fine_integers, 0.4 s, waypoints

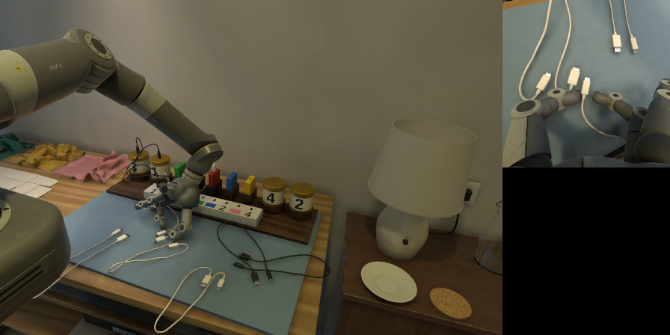R 553 74 21, -45 29 -84, 40 91 11, 19, tips 0 -22 158, 30 124 158, 0 20 160, -30 125 157. Base. Camera -74 -423 627, 84 30 -45, 35 -93 4
55306,7398,2073,-4911,-25563,-2887,1942,0,-2224,15796,3034,12363,15803,0,2048,16028,-3034,12456,15699,0,0,0

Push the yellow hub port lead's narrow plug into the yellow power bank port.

55338,7335,1943,-5070,-25565,-2961,525,0,-1578,15828,3034,12431,15760,0,1176,16032,-3034,12442,15713,6,0,-2
